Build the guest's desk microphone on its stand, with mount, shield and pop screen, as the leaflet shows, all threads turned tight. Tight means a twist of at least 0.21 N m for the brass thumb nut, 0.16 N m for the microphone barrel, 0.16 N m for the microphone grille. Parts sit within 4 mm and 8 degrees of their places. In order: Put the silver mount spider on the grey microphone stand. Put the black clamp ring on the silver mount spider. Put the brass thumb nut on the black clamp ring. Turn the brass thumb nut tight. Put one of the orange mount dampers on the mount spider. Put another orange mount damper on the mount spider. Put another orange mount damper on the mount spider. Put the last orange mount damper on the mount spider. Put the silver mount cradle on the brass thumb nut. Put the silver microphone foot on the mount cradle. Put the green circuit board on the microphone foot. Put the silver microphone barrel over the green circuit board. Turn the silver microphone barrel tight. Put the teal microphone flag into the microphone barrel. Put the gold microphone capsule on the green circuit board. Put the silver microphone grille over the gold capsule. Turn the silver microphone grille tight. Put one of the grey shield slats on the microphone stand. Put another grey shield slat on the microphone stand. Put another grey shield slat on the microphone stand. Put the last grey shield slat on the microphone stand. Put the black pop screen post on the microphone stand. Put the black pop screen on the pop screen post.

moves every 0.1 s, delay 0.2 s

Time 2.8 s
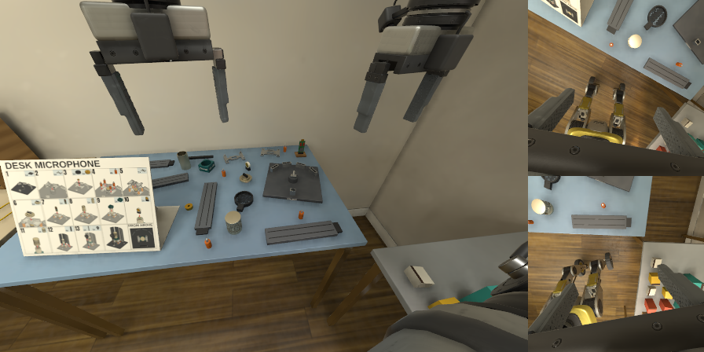C539 R553533323500600500593500538110e606494278 L469529313500600500593500538110e421486260 E478539

R493501498498506507500e504503497
R490501497498508510500e505504495
R488501496497509512500e507507495
R485500495496511515500e508509495
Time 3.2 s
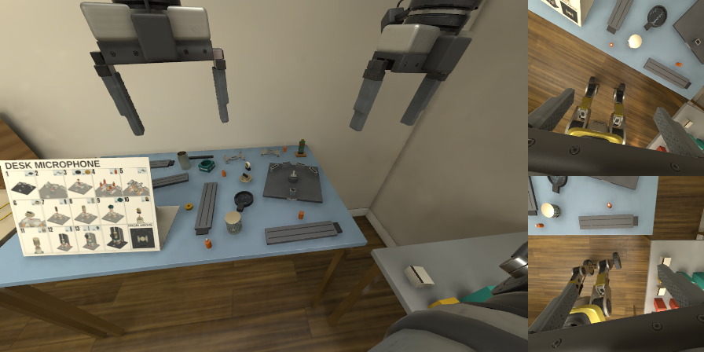C539 R550533323492600498595508531110e607496278 L469529313500600500593500538110e421486260 E478539

R481498495494513518500e509511495
R478495495492515520500e510513495
R476491495490517523500e510516495
R474487496488518525500e511518495
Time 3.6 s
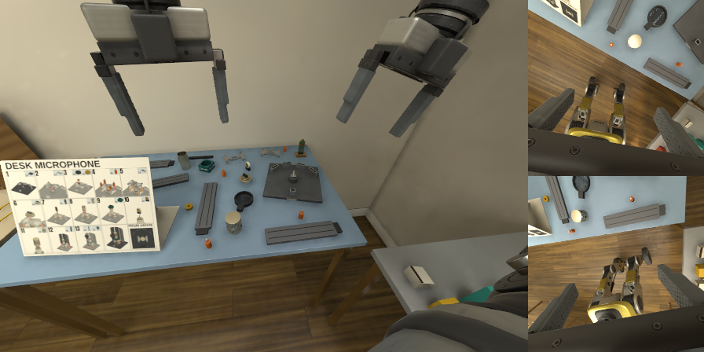C539 R543533321468595495594533513110e611499275 L469529313500600500593500538110e421486260 E478539

R472482496484519527500e510520497
R472476497480520528500e509521499
R472469499476520530500e509523499
R474463501471519532500e508525501
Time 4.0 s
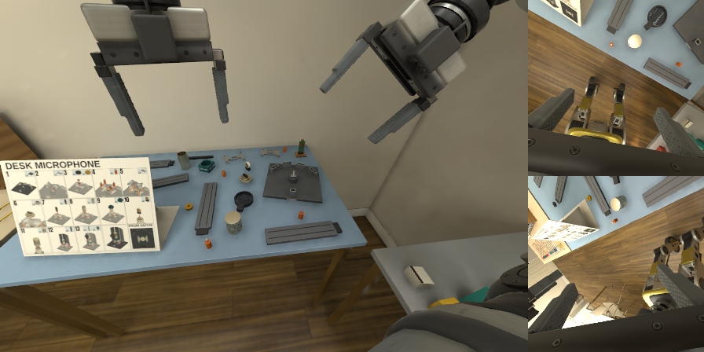C539 R531526319433573491573564478110e615507274 L469529313500600500593500538110e421486260 E478539

R477457503466517533500
R480452507461515534500
R485449511456512535500e502526509
R491450517452508534500e500526512
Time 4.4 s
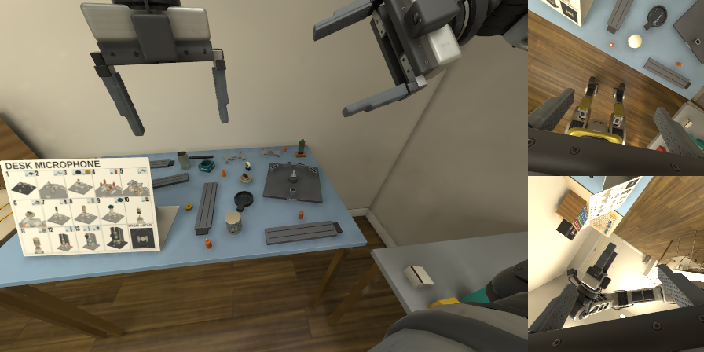C539 R521509319405528490527566430110e618517274 L469529313500600500593500538110e421486260 E478539

R496456523449505532500e498523514
R499464530447502529500
R500473535445499527500
R499486539443497525500
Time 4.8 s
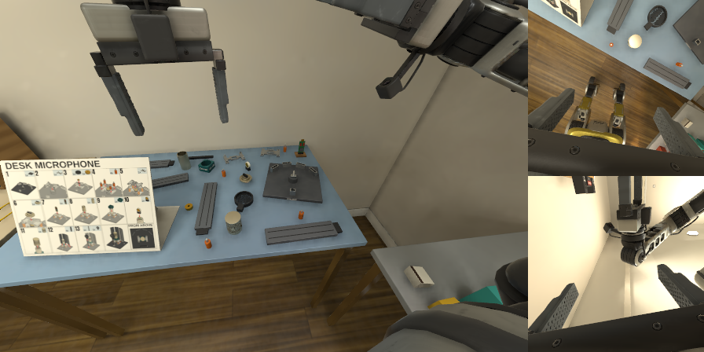C539 R517489328403475501498504400110e618528279 L469529313500600500593500538110e421486260 E478539

R495500541442495522500e492513516 Le500500500
R490514541441494519500e491511517
R483526536440492516500e491509518
R477540529438491512500e490507517
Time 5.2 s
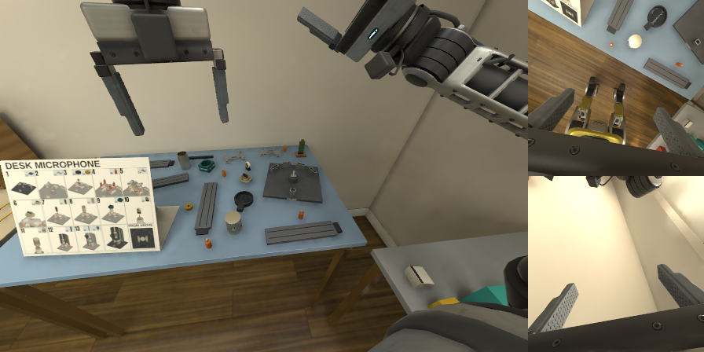C539 R516485345416455529515428433110e616534285 L469529313500600500593500538110e421486260 E478539

R470549519438490508500e489505518
R464559507437489504500e486503520
R462564493437490500500e485499520
R465561482442492495500e486493519
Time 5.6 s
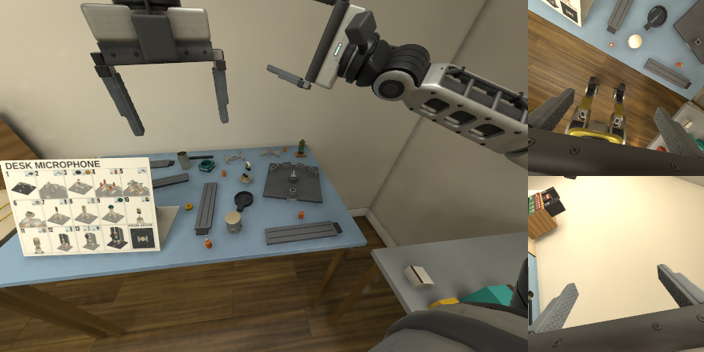C539 R504504356415481549533408521110e611538293 L469529313500600500593500538110e421486260 E478539

R473549478452495491500e487489517
R483537480464498489500e488486514 Le499499500
R491528486472500488500e489484510
R497521490478503488500e491481508
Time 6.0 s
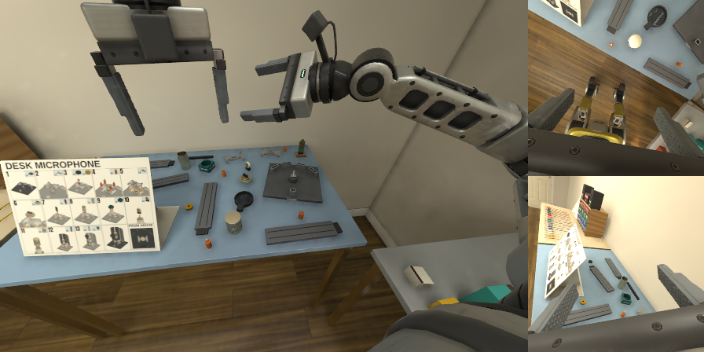C539 R491528348411525538522451584110e605536301 L469529313500600500593500538110e421487260 E478539

R501516493481505488500e492479506
R505514494483506488500e493479504
R508512495485507488500e494479502
R511511495486508488500e494480501
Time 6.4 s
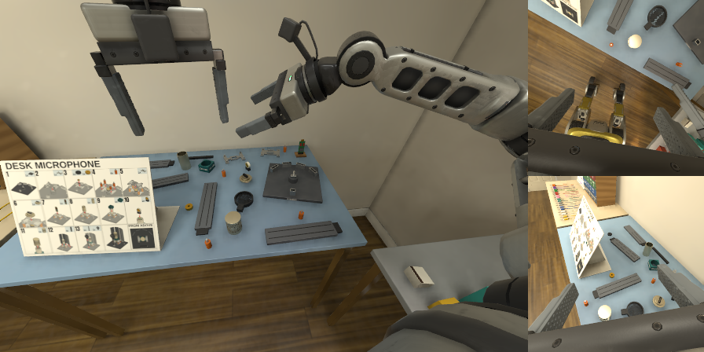C539 R490537344420552530521477595110e600527305 L469529313500600500593500538110e421486260 E478539

R514509496487509488500e495479499
R516507496488510488500e495479498
R517505497489510488500e496480497
R519503497490511489500e496479495
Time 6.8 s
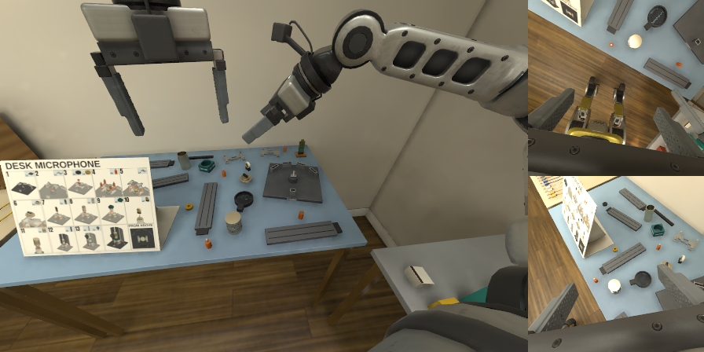C539 R495541342435571526530493595110e598519305 L469529313500600500593500538110e421487260 E478539

R520501498492511489500e498481494
R520500498493511490500e497482494
R520499498493511491500e498483493
R520498498494511492500e499484492
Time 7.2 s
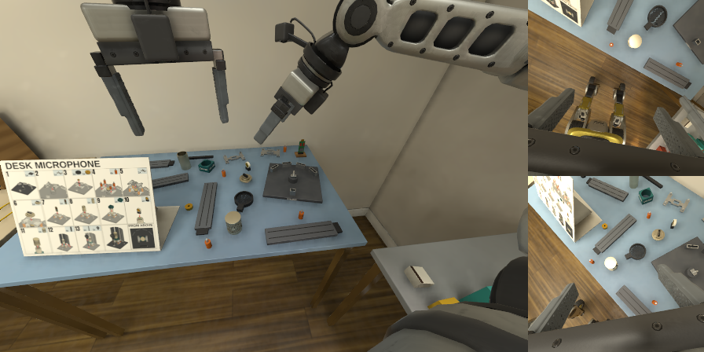C539 R503542341452584525545500589110e597510303 L469529313500600500593500538110e421487260 E478539

R519497498495511493500e499486492
R517497498495510493500e499488493
R516497498496509494500e499489494
R514496498497508495500e500490493
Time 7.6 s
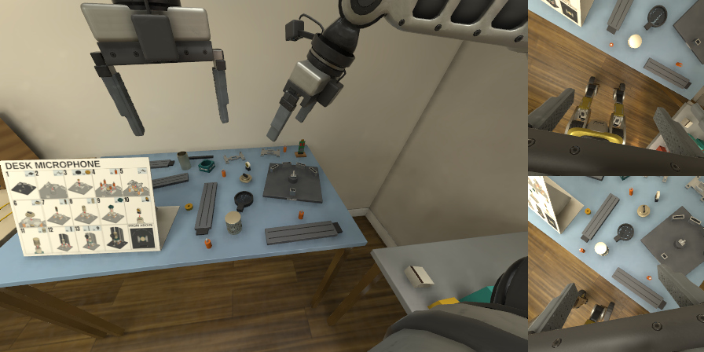C539 R512541340466591524560502580110e597503299 L469529313500600500593500538110e421486260 E478539

R513496497498507496500e500492494
R511497498498506497500e500494495
R508498499498504497500e500495496
R506498499498503498500e499496497
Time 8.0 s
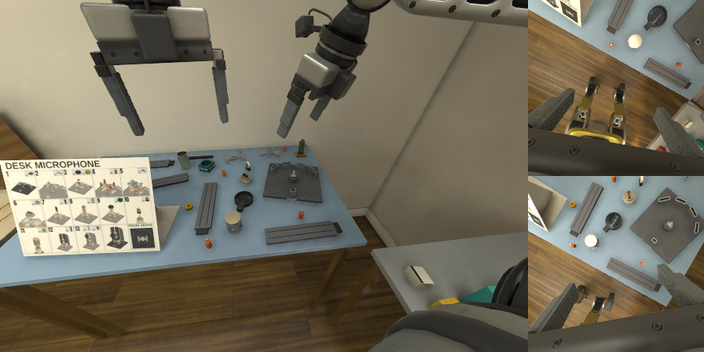C539 R518540339475594523569500573110e597499297 L469529313500600500593500538110e421487260 E478539

R504499499499502499500
hold
R500500500
hold
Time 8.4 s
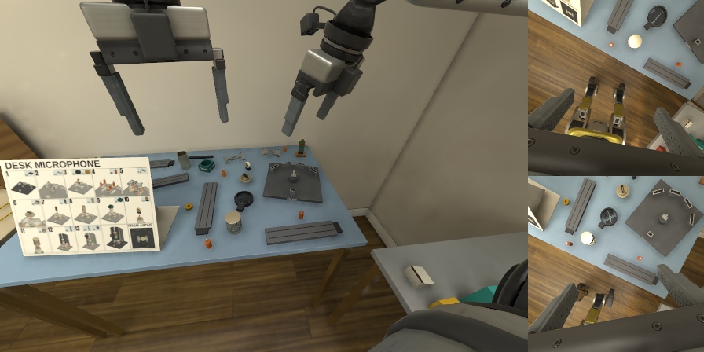C539 R521539338478595522572500570110e597497295 L469529313500600500593500538110e421486260 E478539

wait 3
L502500500500500499500
L505500499500499496500
L508500499499498494500e498498498
L511500499499498492500e498497497
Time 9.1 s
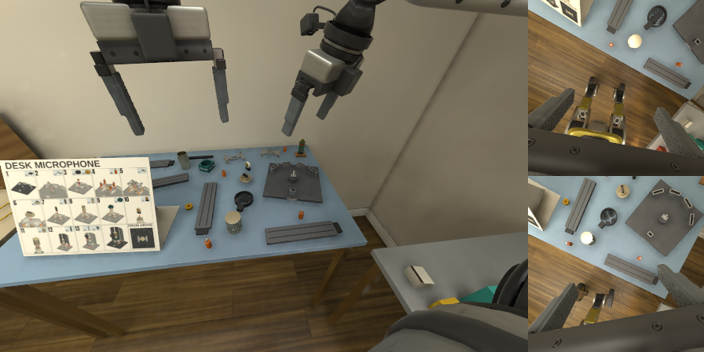C539 R520539338478595522572500570110e597497295 L469529313501600500593499538110e421487260 E478539

L515499498499497489500e497498497
L518497498499496486500e495499496
L520494498498495484500e495498496
L523492498498494482500e495498495
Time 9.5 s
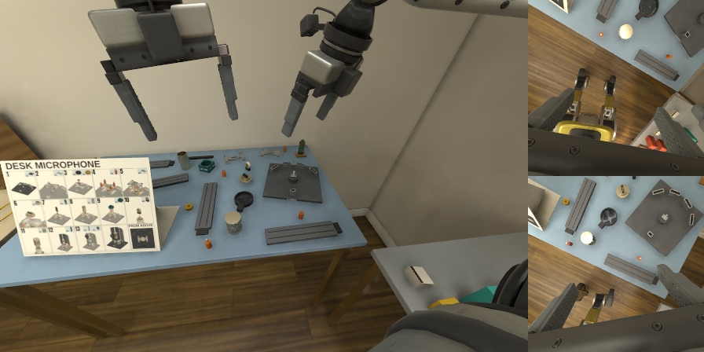C539 R520539338478595522572500570110e597498295 L474529313513599499591489541110e420486259 E478539

L525489499497492480500e494499495
L526485501497491478500e493499495
L526479504496489476500e492498494
L525474506495486474500e492498493
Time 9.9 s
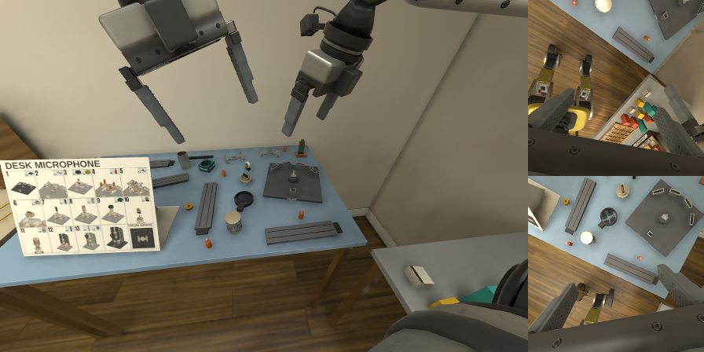C539 R520539338478595522572500570110e597497295 L484526312539592498580467550110e418485257 E478539

L523470509494484473500e491498492
L519465513493482472500e491499491
L513460519492480470500e490499491
L506457524491477469500e489499490
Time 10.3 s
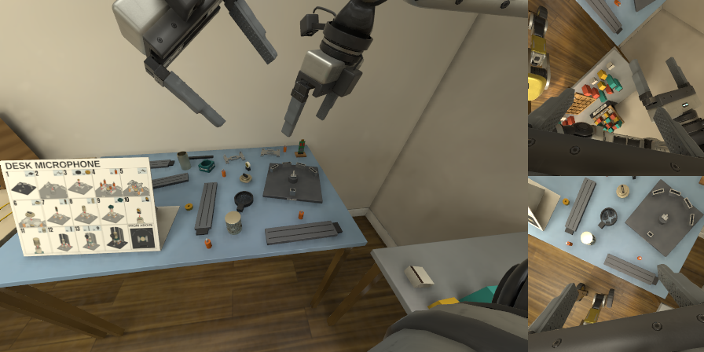C539 R520539338478595522572500570110e597497295 L495515314570571504551446567110e415484254 E478539

L497455529489475469500e489499490
L487456534487474469500e490499490
L479461537485472468500e491499490
L475469539480471468500e493499492
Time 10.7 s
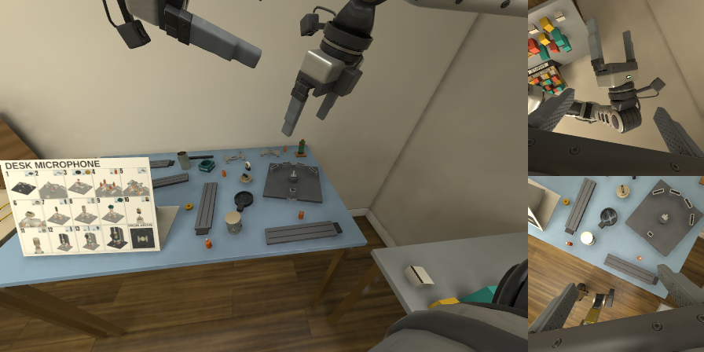C539 R520539338478595522572500570110e597497295 L498496325590535524499445584110e410484250 E478539

L480481538473473467500e499499498
L497500535463476465500e508499506
L520522528455479465500
L535537520451483466500
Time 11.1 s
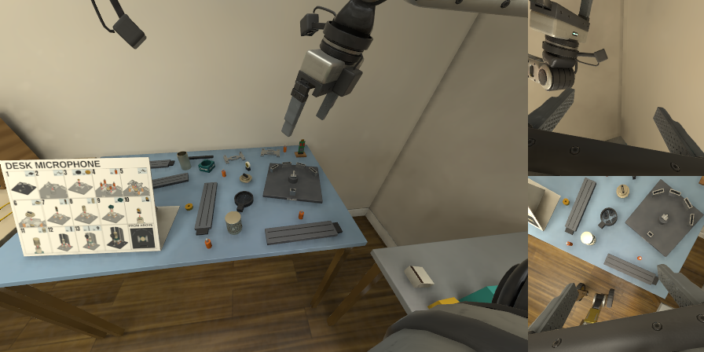C539 R520539338478595522572500570110e597497295 L489483341583505556445487582110e408483247 E478539

L535543515452483466500
L518541518455477466500
L487531527458469466500e513506514
L451518536464462466500e506502506
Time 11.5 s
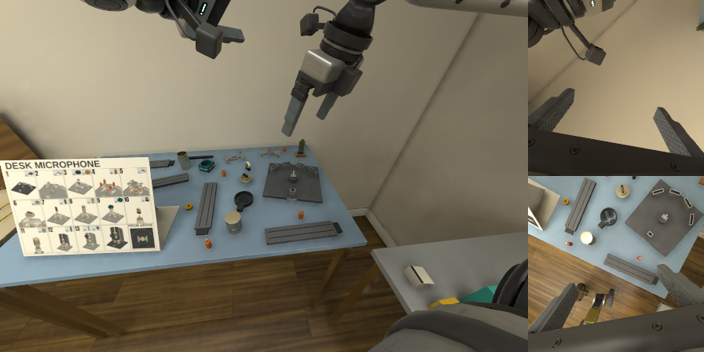C539 R520539338478595522572500570110e596497295 L499496351567513573440567544110e418483255 E478539

L423507536471457467500
L406506530475456468500
L401508520478456469500
L405513508479458470500
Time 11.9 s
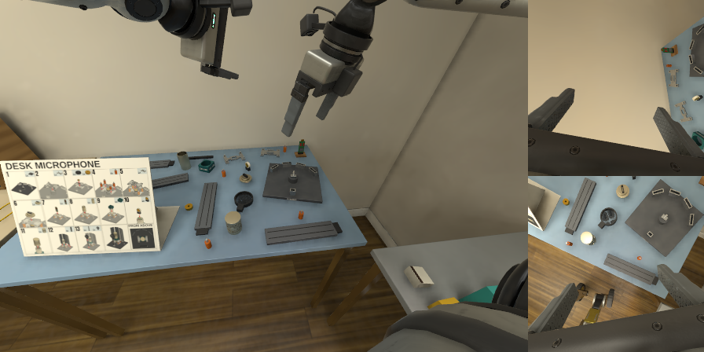C539 R520539338478595522572500570110e597497295 L482506365533531589482595473110e419486259 E478539

L414517496480460471500
L423520487481462473500
L433521481483464475500
L442521476484467476500
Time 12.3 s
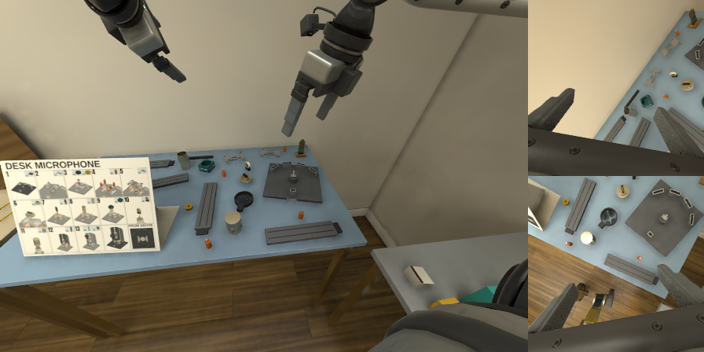C539 R520539338478595522572500570110e597498295 L441511369497554584549574454110e413490258 E478539

L451520473484470478500
L461518472485474480500
L469516473486476483500
L474513474488479485500
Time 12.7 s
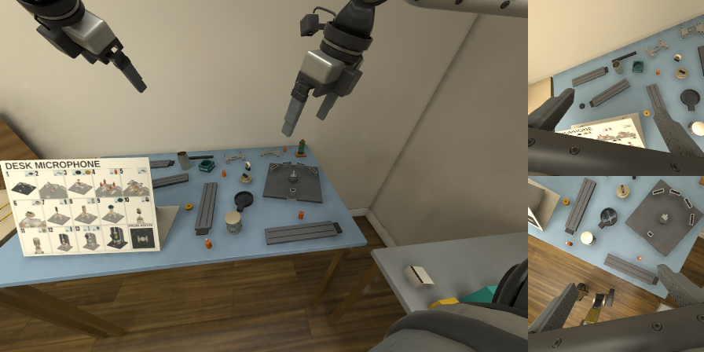C539 R520539338478595522572500570110e597498295 L416520359484577561589538475110e407493257 E478539

L479511476489482486500
L484509479490485488500
L488507482492488491500
L492505486494491493500
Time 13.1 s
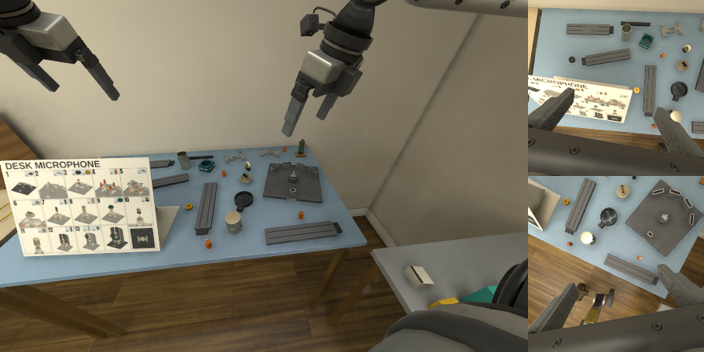C539 R520539338478595522572500570110e597498295 L404526348489591541599512501110e403496256 E478539

L495504490495493495500
L497502494497496497500
L498501497498498499500
hold
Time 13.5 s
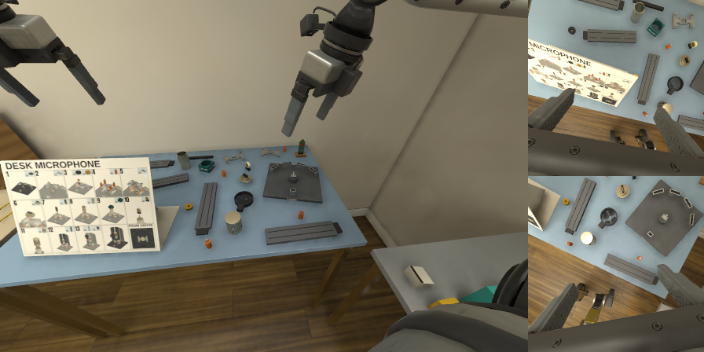C539 R520539338478595522572500570110e597498295 L400529341494595530599501516110e402497256 E478539

L500500500500500500500
hold
hold
E510505
E534517
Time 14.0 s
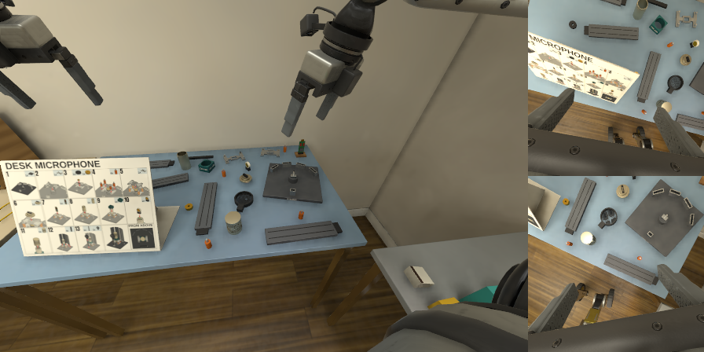C539 R520539338478595522572500570110e597498295 L400529340495596529598500518110e402497256 E478539

E562531
E580540
E575538
E551525
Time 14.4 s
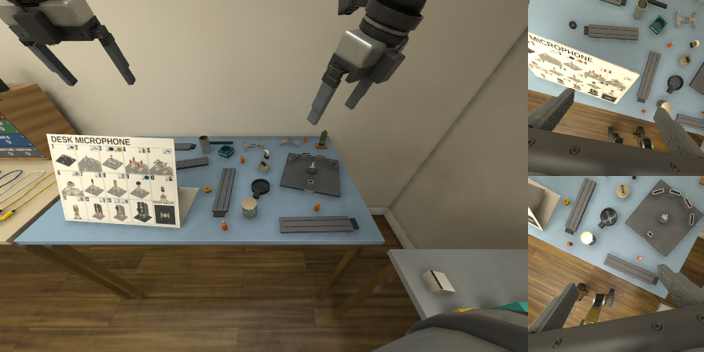C544 R538537334482595525582500557110e606496279 L419527356500596529600500502110e407495271 E487544

hold
hold
hold
hold
